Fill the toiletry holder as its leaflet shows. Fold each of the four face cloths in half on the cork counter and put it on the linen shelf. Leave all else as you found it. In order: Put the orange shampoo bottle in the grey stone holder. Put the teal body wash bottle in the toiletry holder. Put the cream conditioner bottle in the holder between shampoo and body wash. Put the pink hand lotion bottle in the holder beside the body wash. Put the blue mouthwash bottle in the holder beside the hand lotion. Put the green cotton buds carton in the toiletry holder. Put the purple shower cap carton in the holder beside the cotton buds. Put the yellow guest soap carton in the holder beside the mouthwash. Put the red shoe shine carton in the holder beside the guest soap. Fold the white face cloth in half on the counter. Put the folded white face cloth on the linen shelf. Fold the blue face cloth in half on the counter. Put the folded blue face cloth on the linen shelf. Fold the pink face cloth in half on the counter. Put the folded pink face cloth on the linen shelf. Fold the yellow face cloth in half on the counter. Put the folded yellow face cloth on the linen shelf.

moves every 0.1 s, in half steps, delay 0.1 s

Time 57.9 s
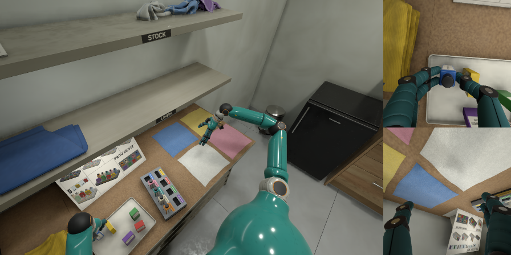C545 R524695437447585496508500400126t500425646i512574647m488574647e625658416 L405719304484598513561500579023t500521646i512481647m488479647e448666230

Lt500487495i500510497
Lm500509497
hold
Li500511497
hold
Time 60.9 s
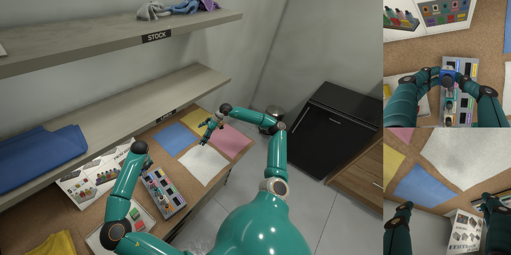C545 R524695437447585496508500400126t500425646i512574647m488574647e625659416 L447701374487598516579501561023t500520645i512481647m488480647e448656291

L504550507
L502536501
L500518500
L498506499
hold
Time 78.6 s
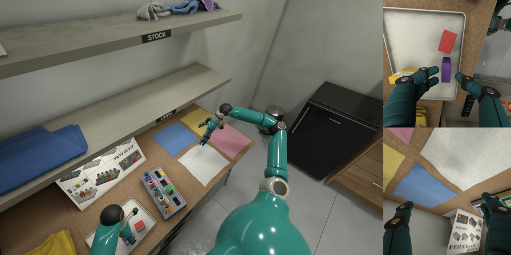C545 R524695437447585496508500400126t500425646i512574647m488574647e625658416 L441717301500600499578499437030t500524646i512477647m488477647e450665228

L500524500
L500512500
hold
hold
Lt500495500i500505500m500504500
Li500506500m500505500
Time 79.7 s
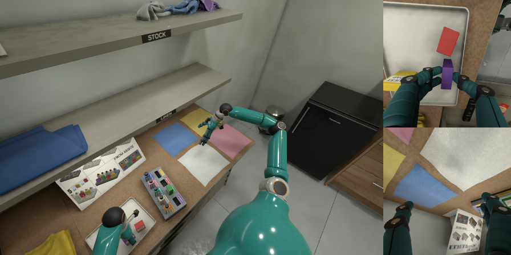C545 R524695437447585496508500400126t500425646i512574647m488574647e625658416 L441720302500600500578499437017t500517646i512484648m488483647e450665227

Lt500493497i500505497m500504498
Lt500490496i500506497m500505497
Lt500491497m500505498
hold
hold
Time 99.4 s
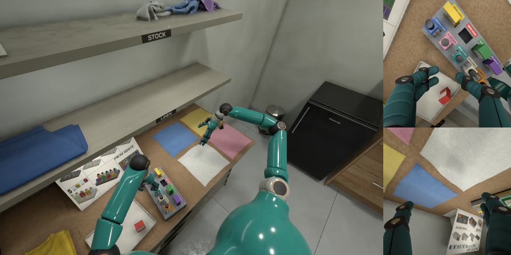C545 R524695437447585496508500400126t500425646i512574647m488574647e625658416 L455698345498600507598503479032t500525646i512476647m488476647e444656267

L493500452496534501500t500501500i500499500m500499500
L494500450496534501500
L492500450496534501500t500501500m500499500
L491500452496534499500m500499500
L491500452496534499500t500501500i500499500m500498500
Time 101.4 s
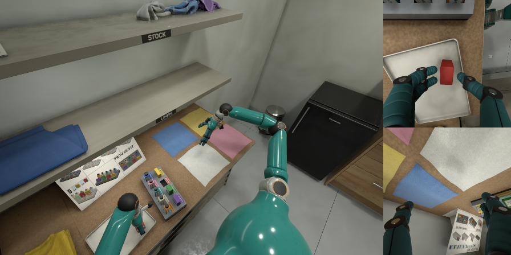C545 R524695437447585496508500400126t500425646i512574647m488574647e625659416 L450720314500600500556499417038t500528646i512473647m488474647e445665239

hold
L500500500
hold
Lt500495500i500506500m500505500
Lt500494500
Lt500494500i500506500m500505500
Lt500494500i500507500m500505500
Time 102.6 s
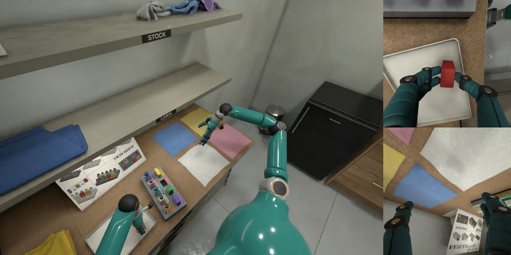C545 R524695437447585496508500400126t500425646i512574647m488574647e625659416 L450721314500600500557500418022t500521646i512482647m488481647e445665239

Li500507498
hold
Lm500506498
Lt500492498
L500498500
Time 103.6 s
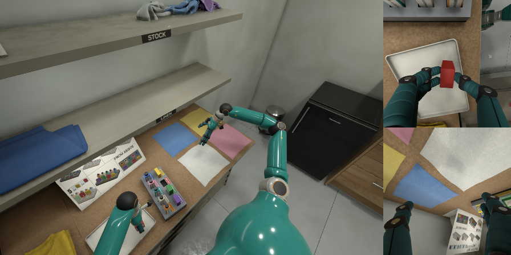C545 R524695437447585496508500400126t500425646i512574647m488574647e625659416 L450711314500600500557500418021t500520646i512482647m488481646e445663240

L499432502e504478509
L502430509e501478519
L506430514500496500500e498480529
L508452521500484500500
L511478528499472502500
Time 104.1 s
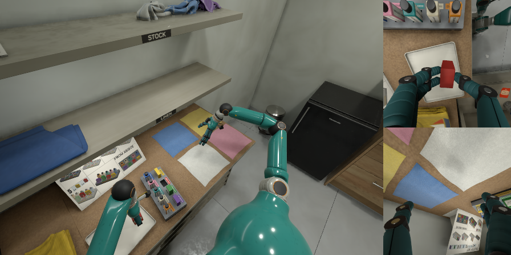C545 R524695437447585496508500400126t500425646i512574647m488574647e625658416 L451694317500600500561500421021t500520646i512482647m488481646e445658245

L513494533499466502500
L514500537500464500500
L514500539500464500500
L515500542500464500500
L515500542500464500500
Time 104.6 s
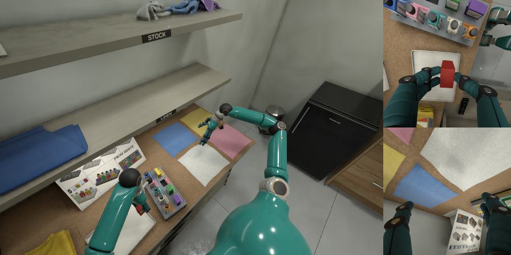C545 R524695437447585496508500400126t500425646i512574647m488574647e625658416 L455693327500600499583500445021t500520646i512482647m488481646e444656256

L516500540500466500500e503486538
L516500540500466500500
L517500540500464500500
L517500542500464500500
L515500542500466500500
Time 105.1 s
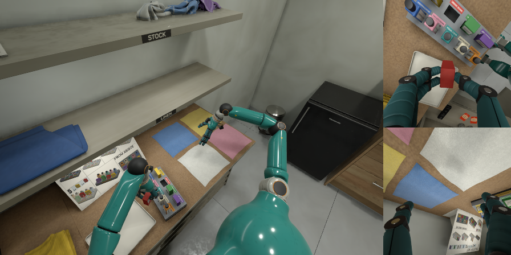C545 R524695437447585496508500400126t500425646i512574647m488574647e625659416 L459693338500600499597500475021t500520646i512482647m488481646e445653267

L516500540502466501500
L516500540501464502500
L516500540499464502500
L515500542500466500500
L517500542500466500500e514486537
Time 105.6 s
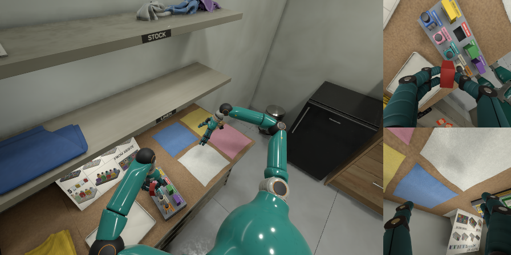C545 R524695437447585496508500400126t500425646i512574647m488574647e625659416 L464693349500600499600501508021t500520646i512482647m488481646e447652278

L517500542500464500500
L516500540500464500500
L516500540500466500500
L516500540500466500500
L516502540500464500500
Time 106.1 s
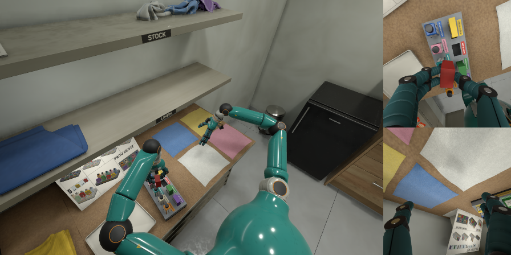C545 R524695437447585496508500400126t500425646i512574647m488574647e625659416 L468693360500600498592501540021t500520646i512482647m488481646e451649289

L514506537500464500500
L511510532500466500500
L511526528500476500500
L508542523500486500500
L504556514e497514510
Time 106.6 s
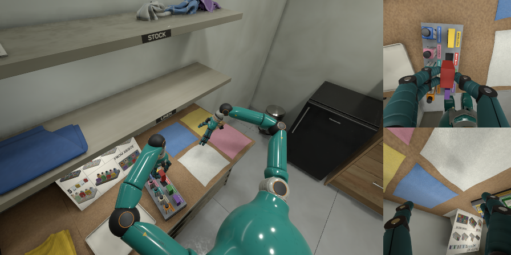C545 R524695437447585496508500400126t500425646i512574647m488574647e625659416 L471699369500600498578501563021t500520646i512482647m488481646e454651297

L503562503502498501500
L501552498
L500538500500500500500
L500520500
hold
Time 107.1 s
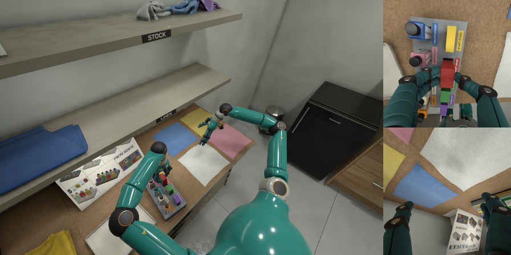C545 R524695437447585496508500400126t500425646i512574647m488574647e625659416 L471711369500600498577501563021t500520646i512482647m488481646e452654298

hold
hold
L499502502
L499504502
L499510502
L500514500
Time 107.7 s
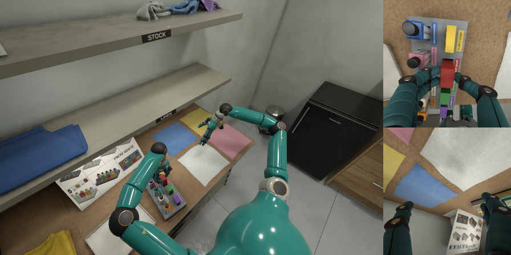C545 R524695437447585496508500400126t500425646i512574647m488574647e625659416 L471712370500600498577501563021t500520646i512482647m488481646e452655298

L500518500
L500520500
L500524500
L500524500
L500518500
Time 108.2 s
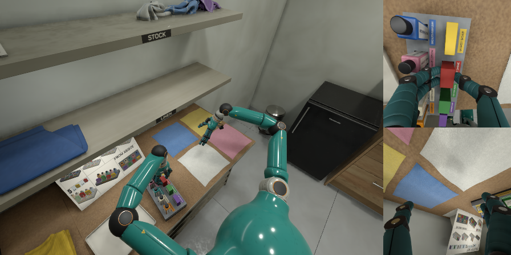C545 R524695437447585496508500400126t500425646i512574647m488574647e625659416 L471718370500600498577501563021t500520646i512482647m488481646e451657298

L500512500
L500506500
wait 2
Lt500496498i500503499m500503499
Lt500499500i500501500m500501500
Lt500502500i500498500m500498500
Lt500503500i500497500m500497500
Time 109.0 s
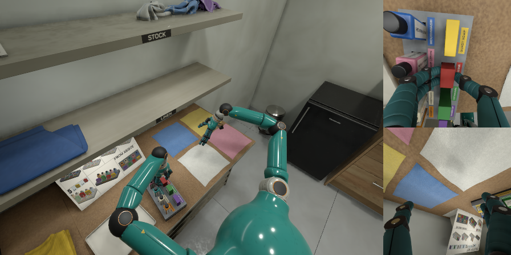C545 R524695437447585496508500400126t500425646i512574647m488574647e625658416 L471719370500600498578501563023t500521646i512481647m488480647e451658298

Lt500504500i500496500m500496500
hold
Lm500499500
hold
L500502500
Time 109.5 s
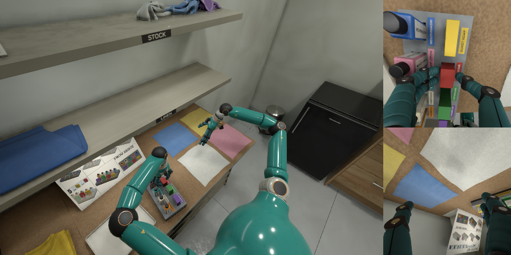C545 R524695437447585496508500400126t500425646i512574647m488574647e625659416 L471719370500600498578501563031t500525646i512477647m488477647e451658298

hold
hold
hold
L500490500
L500476500i500499500
L500462500
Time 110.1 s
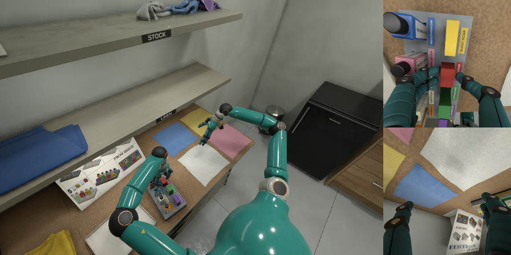C545 R524695437447585496508500400126t500425646i512574647m488574647e625659416 L471717370500600498578501563031t500525646i512477647m488477647e451657298

L500454500
L500450500
L502450501t500502500i500498500m500498500e511474497
L508448500
L515446500t500503500i500497500m500497500
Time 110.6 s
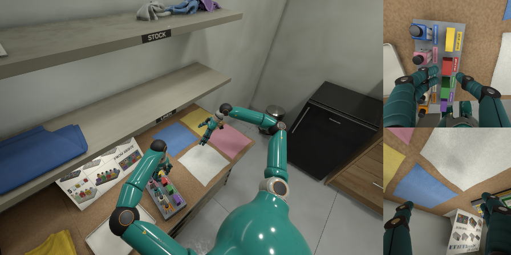C545 R524695437447585496508500400126t500425646i512574647m488574647e625658416 L472704370500600499577501563034t500526646i512475647m488475647e454651298

L517456499
L513468499
L506484500m500499500
hold
hold
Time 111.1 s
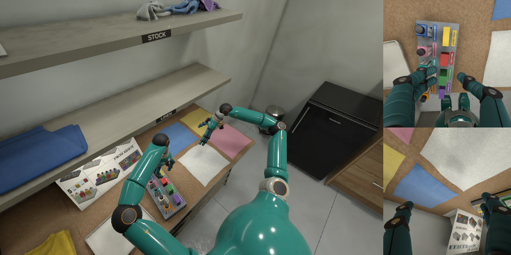C545 R524695437447585496508500400126t500425646i512574647m488574647e625658416 L475696369500600498577501563038t500528646i512473647m488473647e456648298

L500500500
B500497500
B500491500
B500484500
B500478500
B500473500
B500469500
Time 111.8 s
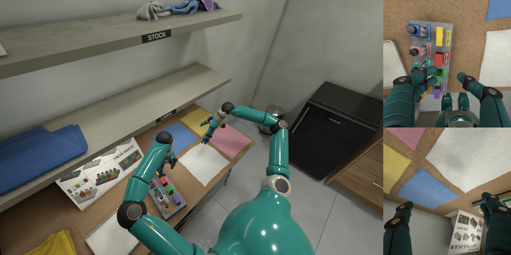C545 R529695442447585496508500400126t500425646i512574647m488574647e632658423 L480696375500600498577501563038t500528646i512473647m488473647e462648305

B500467500
B500466500
B500466501
B500467501
B500470500
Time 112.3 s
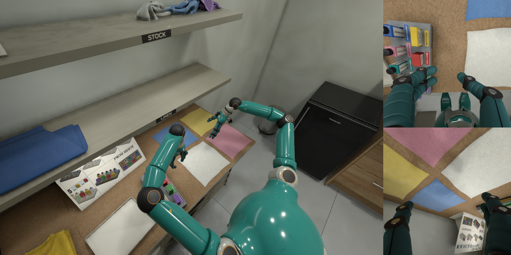C545 R543695455447585496508500400126t500425646i512574647m488574647e645658435 L493696387500600498577501563038t500528646i512473647m488473647e476648317

B500474500
B500479500
B500485500
B500492500
hold
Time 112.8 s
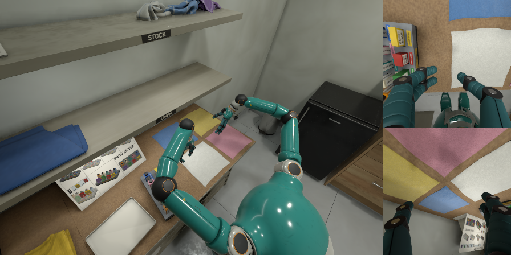C545 R552695463447585496508500400126t500425646i512574647m488574647e652659442 L502696395500600498577501563038t500528646i512473647m488473647e483648324

hold
hold
hold
hold
hold
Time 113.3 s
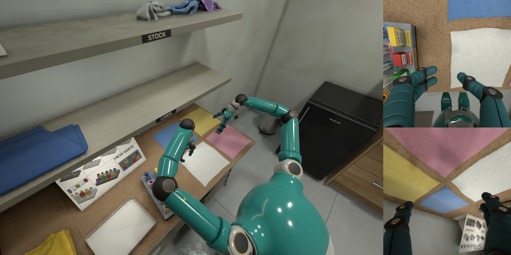C545 R551695463447585496508500400126t500425646i512574647m488574647e652658442 L502696395500600498577501563038t500528646i512473647m488473647e483648324

R500502500 L500502500
Re502490501 Le498494499
R500502500e502482499 L500502500e498486499
Re502478499 Le499482498
Re502476499 Le498482499
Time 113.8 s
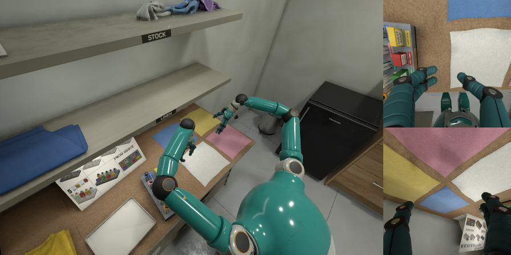C545 R551695463447585496508500400126t500425646i512574647m488574647e653655442 L502696395500600498577501563038t500528646i512473647m488473647e483646323

R500502500e502472499 Le499478498
Re501468498 Le501476498
Re501468498 L500504500e500476500
Re501466498 Le500474500
Re501464498 Le501474498
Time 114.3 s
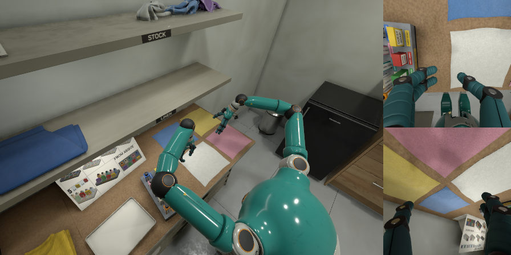C545 R551695463447585496508500400126t500425646i512574647m488574647e653647441 L502697395500600498577501563038t500528646i512473647m488473647e483639323

Re499466498 Le502474499
Re499468498 L500500500e502476499
R502500499e499472498 L500498500e502478501
Re499476498 Le504480499
R500498500e498482499 L500500500e504488499
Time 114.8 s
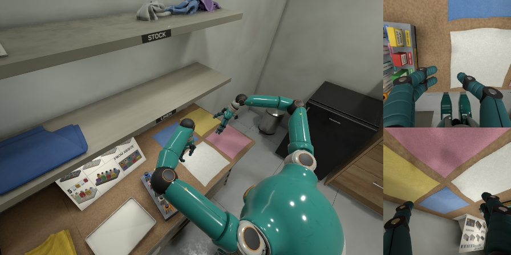C545 R551695462447585496508500400126t500425646i512574647m488574647e653639441 L502696395500600498577501563038t500528646i512473647m488473647e484633323

Re498490499 L500498500e502492501
hold
hold
hold
hold
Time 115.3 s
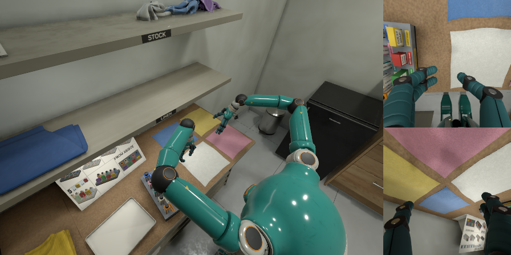C545 R551695463447585496508500400126t500425646i512574647m488574647e652637441 L502697395500600498577501563038t500528646i512473647m488473647e484632323

hold
R502500494502492499500t500501500 L505502497
R504504487505484497500t500505502i500496501m500496501 L507504496
R506508479507476498500t500503500i500497500m500497500 L510508493500498500500
R507510475509470496500t500506502i500496502m500496502 L515510492
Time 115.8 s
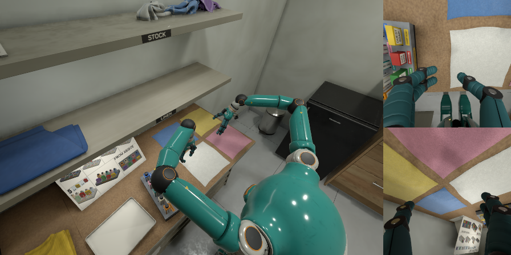C545 R552696460449586493518503402125t500428647i512571647m488571647e653638441 L504697394500600498577501564038t500528646i512473647m488473647e484632323

R508512473510466495500t500514503i500490503m500490503 L517510490
R506512473510464495500t500502499i500497499m500497499 L517510490500498500500
R506512473511466497500t500499498i500500498m500500498 L515512490
R508512473511466497500t500497497i500499497m500499497 L515512492
R508510473510466495500t500501499i500498499m500498499 L517510492
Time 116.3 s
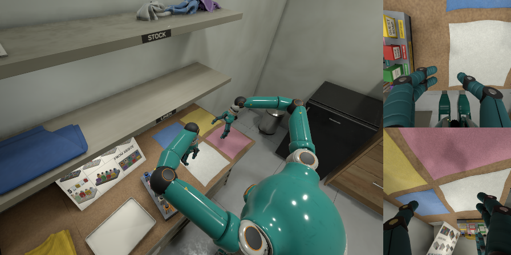C545 R554700452456589487549511413116t500433646i512566647m488566647e652639441 L508701392500600498576501565038t500528646i512473647m488473647e483632322

R508510471510466495500t500503500i500496500m500496500 L517510490502498501500
R508512471510466495500t500504500i500495500m500495500 L517512490
R508512471510466495500t500504500 L517512490500498500500
R506510473509466496500i500496500m500496500e487494501 L517510492
R506510473509466496500t500506500i500495500m500495500 L515510492
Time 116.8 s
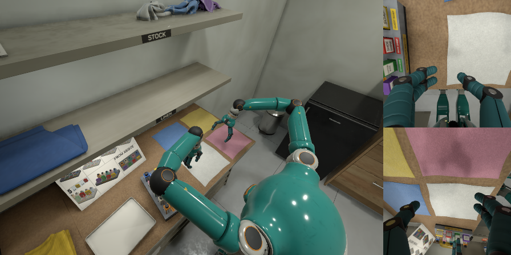C545 R557703445465592482574516435104t500439646i512559647m488559647e650639442 L513704389500600499575501566038t500528646i512473647m488473647e483633322

R506510471512466495500t500508500i500495500m500495500 L515510490500498500500
R508512471512466495500t500509500i500495500m500495500 L517512490
R506512471510466495500i500495500m500495500 L517512492
R506512473510466495500i500495500m500495500 L517512492
R506512473509466496500t500505500i500495500m500495500 L515510490500498500500
